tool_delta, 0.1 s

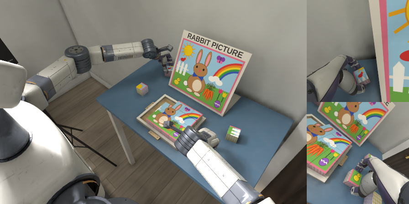R 119 686 374, 0 100 0, 69 0 72, 54, tips 15 12 124, 24 81 126, 7 81 126, -10 40 66, -21 39 59. L 20 688 896, 26 96 -8, -30 1 -95, 53, tips 15 -13 124, 24 -81 125, 6 -81 126, -10 -40 66, -21 -39 59. Base. Camera 1588, -7 73 68, 100 10 0

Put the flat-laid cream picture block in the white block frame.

R500500507500500500499t500499500i500500500m500500500r500500500l500500500 L500500507500500500501t500500500i500500500m500500500r500500500l500500500
